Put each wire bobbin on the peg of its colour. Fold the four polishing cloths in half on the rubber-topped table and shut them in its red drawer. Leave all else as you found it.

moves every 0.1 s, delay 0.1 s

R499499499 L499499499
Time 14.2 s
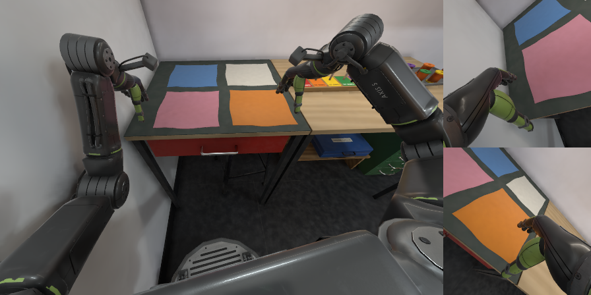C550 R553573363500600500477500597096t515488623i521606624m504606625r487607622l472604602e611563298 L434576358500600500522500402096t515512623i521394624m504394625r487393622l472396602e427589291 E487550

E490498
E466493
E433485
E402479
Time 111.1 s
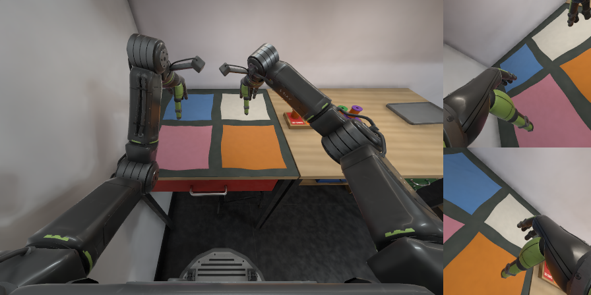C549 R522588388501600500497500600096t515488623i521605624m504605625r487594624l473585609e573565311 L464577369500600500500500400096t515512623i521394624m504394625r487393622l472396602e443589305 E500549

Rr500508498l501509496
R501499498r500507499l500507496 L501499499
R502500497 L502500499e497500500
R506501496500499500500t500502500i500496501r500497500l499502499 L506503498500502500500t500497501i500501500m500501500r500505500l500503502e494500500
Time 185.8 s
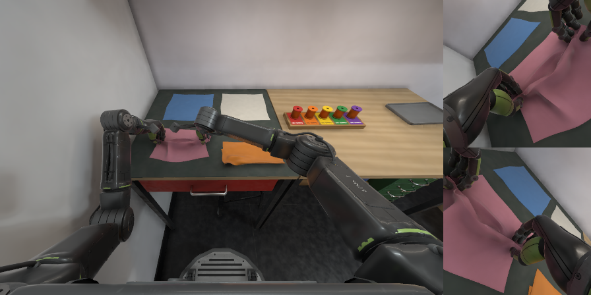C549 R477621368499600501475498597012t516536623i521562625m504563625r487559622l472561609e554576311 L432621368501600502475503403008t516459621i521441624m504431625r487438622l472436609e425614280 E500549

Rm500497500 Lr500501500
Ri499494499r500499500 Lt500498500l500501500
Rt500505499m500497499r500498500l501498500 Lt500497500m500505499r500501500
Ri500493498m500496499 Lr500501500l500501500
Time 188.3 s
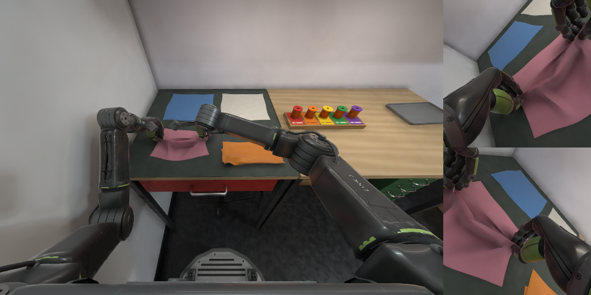C549 R478617368498600505475495597002t516539622i521556625m504556624r487553622l473555609e556575311 L432617368501600506476506403002t516458622i521442624m504439624r487443622l473441609e424613281 E500549

R502484504504500501500t500509497r500499500l500499500e504486504 L501485505503500499500t500494498r500501500l500501500
R503483507504500501500e503486504 L500484508504500499500i500505498m500502500
R503482510504500501500 L500482510504500499500
R503482511504500501500i499493497 L500481511504500499500
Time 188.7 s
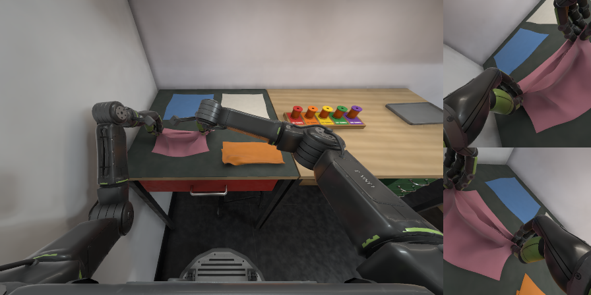C549 R478611371497599511475489596001t516540622i521556625m504556624r487552622l473554609e557571312 L431611371503599511476511404002t516458622i521443624m504439624r487444622l473442609e424611283 E500549

R503480512505500502500 L501480512505500499500
R503480512505500502500 L500480512505500499500
R503480512505500501500 L500481512505500499500
R503481512505500501500 L500481512505500499500
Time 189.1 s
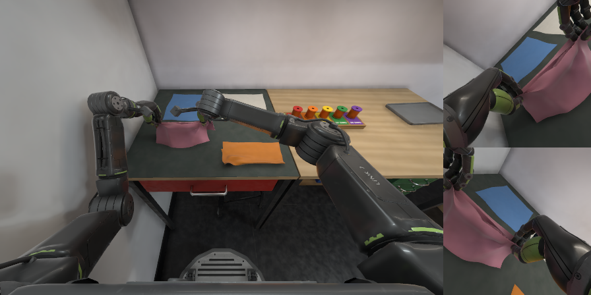C549 R479604376495598517476482595001t516540622i520556625m504556624r487552622l473554609e558567313 L431603376504599517476517405002t516458622i521442624m504440625r488444622l473442609e424607288 E500549

R503481511505500501500i500492498 L500481512505500499500
R504480512505500501500 L501480512505500499500
R504482511504500502500 L501481511505500499500
R503483510504500502500m500497499 L500483510505500499500t500494498
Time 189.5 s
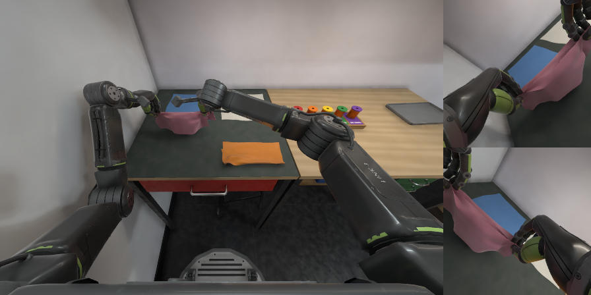C549 R480595383494597525476474594001t516540623i521556625m504556624r487552622l473554609e558563313 L431594383506597524476525406002t516457622i521442624m504440625r488444622l473442609e425603292 E500549

R503487507503500501500 L500487507
R502492504502500500500r500499500l500499500 L500492503502499500500
R501496501t500509497 L500495501t500494498
Lr500501500
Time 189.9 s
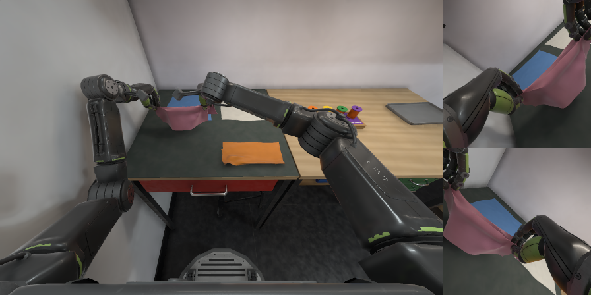C549 R481591386492596528476471593001t516540623i521556626m504556624r487552622l472553609e558561314 L431590386507596528477529407002t516457622i521442624m504440625r488444622l473442609e425600294 E500549

R502498499 L501498499
Rt500510497 Li499506498
hold
hold
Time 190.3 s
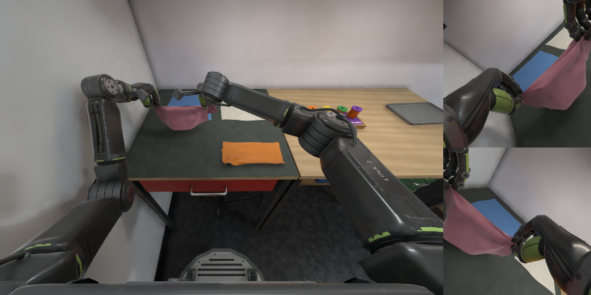C549 R481590386492596528476471593001t516540623i521556626m504556624r487551622l473553609e558561314 L431590387507596529477529407001t516457622i521442625m504440625r488445622l473442609e425600295 E500549

Ri500491497m501497499 Ll500501500
Rr500499500 Li500507498m500502499
hold
Rl500499500
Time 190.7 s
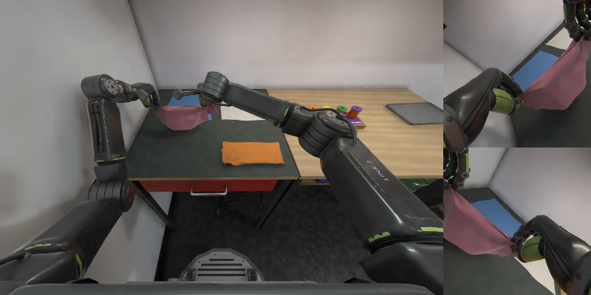C549 R481590386492596528476471593001t516540623i522556626m504556625r487551622l473553609e558561314 L431590387507596529477529407001t516457622i521442625m504440624r488445622l473443609e425600295 E500549

R501499499t500510496
Lt500493498
hold
hold
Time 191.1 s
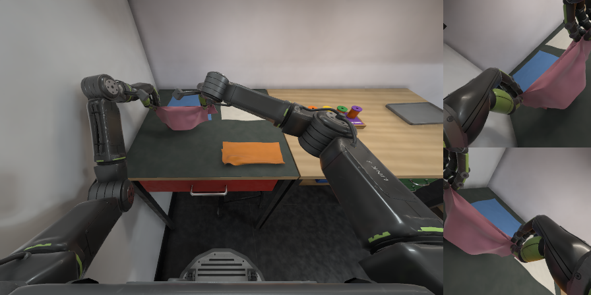C549 R481590386492596528476471593001t517540623i522556626m505556625r487550622l472552609e558561314 L431590387507596529477529407001t516457622i521442625m504440624r488445622l473443609e425600294 E500549

Lt500493497m500503499
Li499508498r500501500
hold
hold
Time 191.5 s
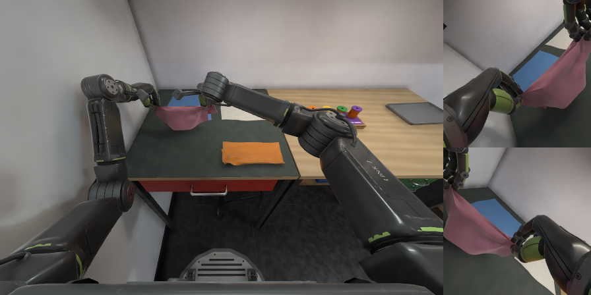C549 R481590386492596528476471593001t517540623i522556626m505556625r487550622l472552609e558561314 L431590387507596529477529407001t516457622i521442625m504440624r488445622l473443609e425600295 E500549

Ll500501500
Lt500492497
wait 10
R501499500 L501499500
R501501501 L501500501
R502503504 L500502504
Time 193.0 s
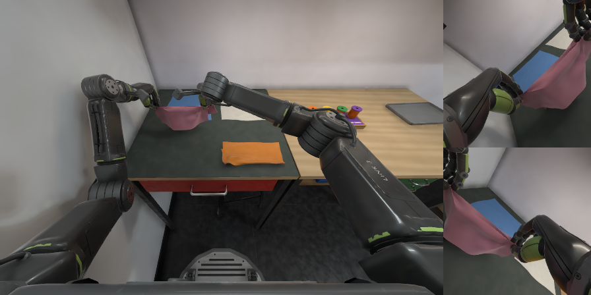C549 R480590387492596528476471593001t517540623i522556626m505556625r487550622l472552609e558561314 L431590387507596529477529407001t516458622i521442625m504441624r488446622l473444609e425600295 E500549

R502505506 L500505507
R501507507 L501507507
R502509506 L501508505
R502511501 L501510501
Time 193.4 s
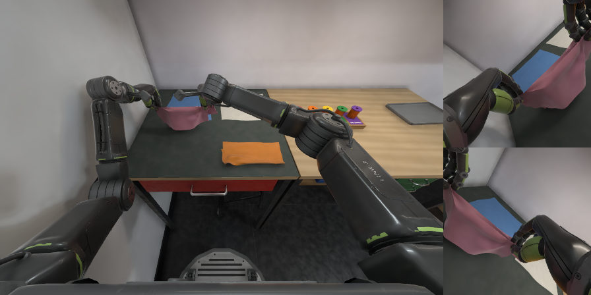C549 R481594390492596528476471593001t517540623i522556626m505555625r487550622l472552609e557562314 L431593390507596529477529407001t516458622i521442625m504441624r488446622l473444609e425600295 E500549

R501512496 L501512496
R501512491 L500513491
R501512488 L500513488
R501512486 L501512486e503513489
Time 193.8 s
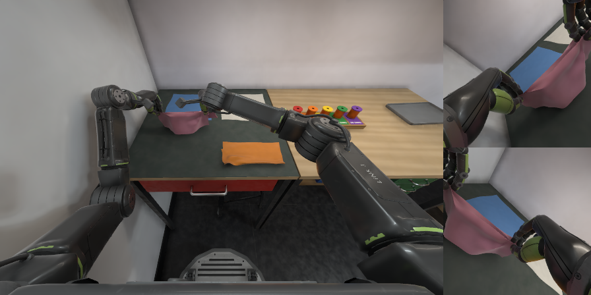C549 R481599388492596528476471593001t517540623i522556626m505555625r487550622l472552609e557565313 L431599388507596529477529407001t516458622i521442625m504441624r488446622l473444609e425603292 E500549

R502511483e508503499 L501510483
R502510481e509501499 L501509480
R501508479e507503499 L501507479
R501506478 L501506478
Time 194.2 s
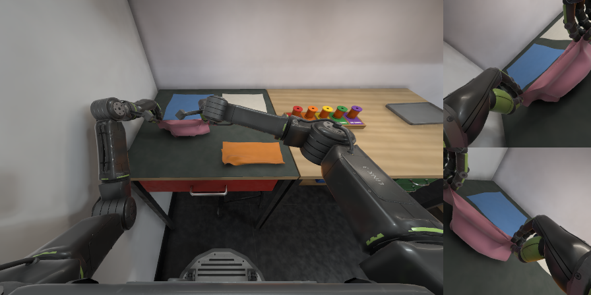C549 R481604382492596528476471593001t517540623i522556626m505555625r487550622l472552609e561567313 L431604382507595529477530407001t516458622i521442625m504441624r488446622l473444609e426610286 E500549

R501504478500500500500 L501504478
R501503477 L501502478
R501502477 L501502477
R501502477 L501502476
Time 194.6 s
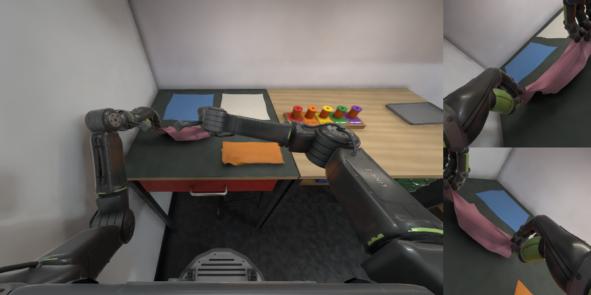C549 R481607371492595529477470593001t517540623i522556626m505556625r487550622l472552609e564569312 L431606371507595529477530407001t516458622i521442625m504441624r488446622l473444609e425615279 E500549

R501502477 L500501477
R501502478 L501501479
R501501481 L501501482
R501500488 L501500487
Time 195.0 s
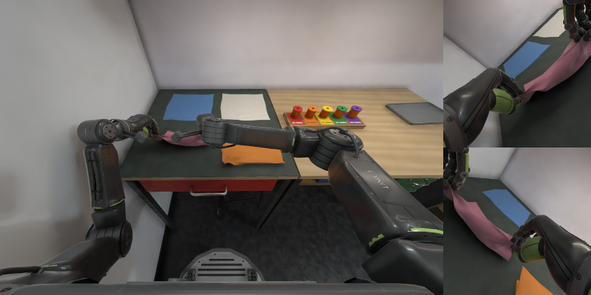C549 R481608362492595529477470593001t517540623i522556626m505556625r487550622l472552609e567570311 L431607362507595529477530407001t516458622i521443625m504441624r488446622l473444609e424619272 E500549

R501500493 L501500493
L500499497
hold
L501499499
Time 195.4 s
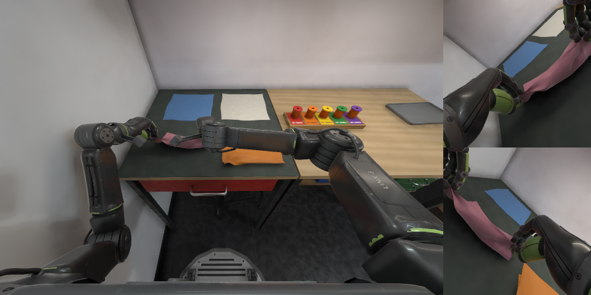C549 R481608359492596528477471593001t517540623i522556626m505555625r487550622l472552609e567571311 L431608359507596529477530407001t516458622i521442625m504441624r488446622l473444609e424620269 E500549

L501499499
hold
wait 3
R501499497 L501499498
R501501495 L501501495
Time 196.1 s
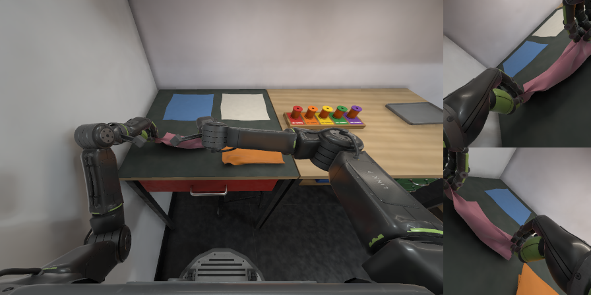C549 R481608359492596528476471593001t517540623i522556626m505556625r487550622l472552609e567571311 L431608359507596529477529407001t516458622i521442625m504441624r488446622l473444609e424620269 E500549

R501504491 L501503491
R501506488 L501505487e503506489
R501507485 L501506485500501500500e504506486
R501507483 L501507484e502506484
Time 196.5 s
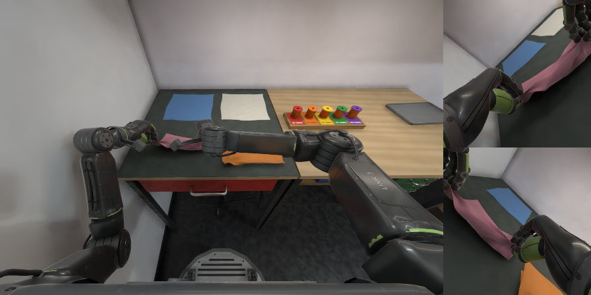C549 R481610356492596528476471593001t517540623i522556626m505556625r487550622l472552609e567572311 L431609356507596529477530407001t516458622i521443625m504441624r488446622l473444609e425622266 E500549

R501506484 L501507484e501506484
R501506486 L501506485
R501506486 L501505486
R501505486 L501504487
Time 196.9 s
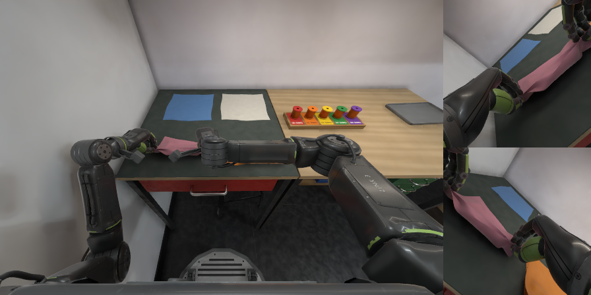C549 R481614349492596528477470593001t517540623i522556626m505556625r487550622l472552609e568575310 L431613349507596529476529407001t516458622i521443625m504441624r488446622l473444609e425625259 E500549

R500505487e499497501 L500505487
R500505487e499494502 L501504487
R501504488e499495502 L501504488
R501503489e499495502 L501504489
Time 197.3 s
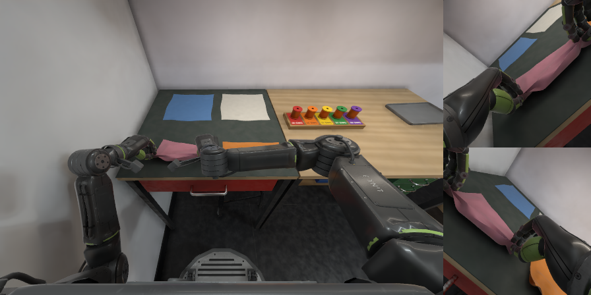C549 R480616344492596529476470593001t517540623i522556626m505556625r487550622l472552609e568575310 L431616344507596529477529407001t516458622i521443625m504441624r488446622l473444609e426626253 E500549

R501502492e498494502 L501502492
R501500496e498493502 L500500495
R501500498e499496501
Re499497501
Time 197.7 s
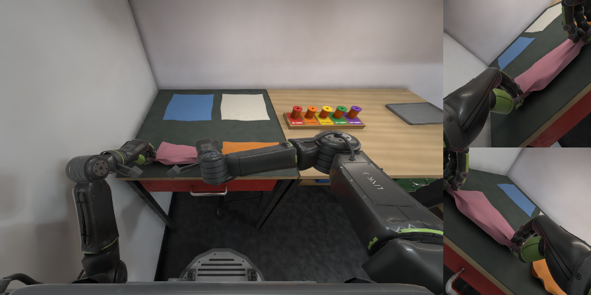C549 R481618341492596529477470593001t517540623i522556626m505556625r487550622l472552609e567572311 L431617341507596529477530407001t516458622i521443625m504441624r488446622l473444609e426627249 E500549

hold
L501499499
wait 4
Rt500507498i499494498m500498500r500502500l500502500 Lt500495498i500505498m500502500r500499500l500499500
Rt499498500i499501499m499503500r500507500l498508500 Lt499505501i500499500m500499501r500494500l500494500
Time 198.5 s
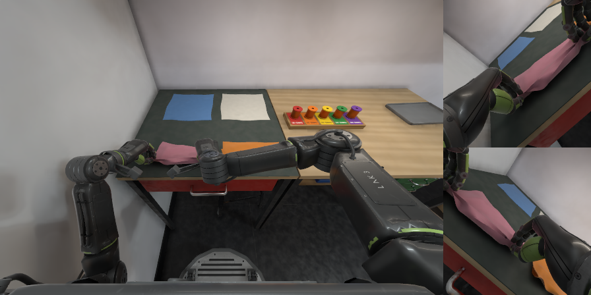C549 R481618341492596528476471593001t517540623i522556626m505556625r487550622l472552609e567571311 L431617341507596528477529407001t516458622i521443625m504441624r488446622l473444609e426627249 E500549

Rt499492501i499506499m499506500r500513501l500513500 L501498499t499510502i500496500m500497501r500492500l500493500
R501498499t498491501m500507500r500510500l500510500 Lt499511502i500495500r500493500l500493500
Ri500506500l501506500
Ri500502501
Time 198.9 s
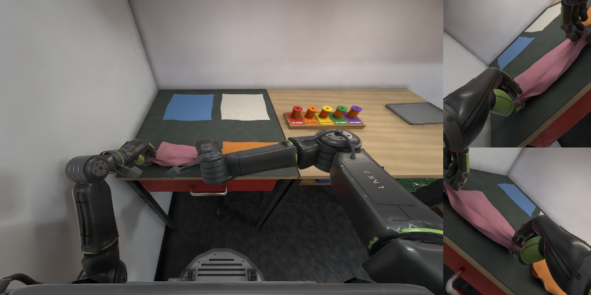C549 R481618341492596528476471593014t515533624i521561625m504562625r487562622l472564609e567571311 L431617341507596528477529407014t515467624i521439625m504438625r488438622l473437609e426627249 E500549

Rt500499500 Lt500501500l500499500
Rt500496500i500504500m500504500r501504500l500505500 Lt500504500i500496500m500496500r500496500l500495500
L501498499
R500498499t500494500i500506500m500505500r500506500l500506500 L501497499t500505500i500495500m500495500r500494500l500495500
R500497499t500495500i500505500m500505500r500506500l500505500 Lt500505500i500495500m500495500r500494500l500495500
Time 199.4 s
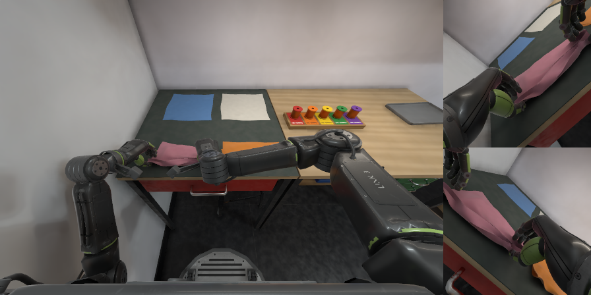C549 R481617341492596528476471593022t515528624i521565625m504566625r488565622l472568609e567571311 L431617341507596528477529407022t515471624i521435625m504435625r487435622l473432609e426627249 E500549

R501497499t500494500i500505500m500506500r500506499l500505500 L500497500t500505500i500495500m500495500r500495500l500495500
R501497499t500495500i500505500m500505500r500505499l500505500 Lt500506500i500494500m500494500r500495500l500495500
R501497499t500495500i500505500m500505500r500505500l500505500 L501497499t500505500r500496500l500496500
R501497499t501495500i500505500m500504500r500505500l500505500 L501496499t500506500i500495500m500495500r500495500l500495500
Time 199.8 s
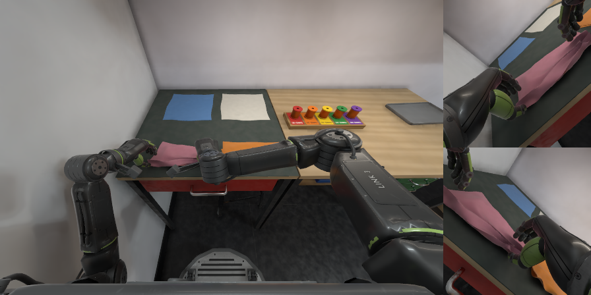C549 R481617341492596528476471593034t514522624i521571625m504572625r488572621l472574609e567571311 L431616341507596528476529407033t515477624i521429625m504429625r487428622l472426609e426627250 E500549

R501497499t501494500i500505500m500505500r500505500l500505500 L501496499t500505500i500496500m500495500r500495500l500495500
R501496500t500495500i500505500m500505500r500505500l500505500 L501496500t500506500i500495500m500494500r500495500l500494500
R501494501t500495500i500504500m500505500r500504500l500504500 L501495501i500495500r500495500
R501491503t500497500m500503500 L501492503t500503500m500497500l500497500
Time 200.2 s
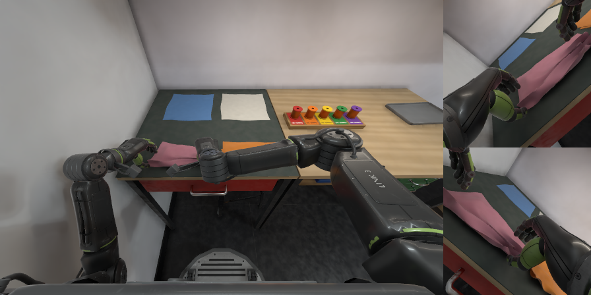C549 R481616341492596528476471593046t515516624i521578625m504578625r488578621l472580609e567570311 L431615341507596529477529407046t515483624i521423625m504423625r487422622l472420609e425627251 E500549

R502488506t500497500i500502500m500502500r500502500l500502500 L501488505t500503500i500497500m500498500r500497500l500498500
R503486509 L502486509
R505485512t500497500i500503500m500502500r500503500l500503500 L502485512t500503500i500497500m500497500r500497500l500497500
R507485518t500498500m500502500 L503485518i500498500r500498500
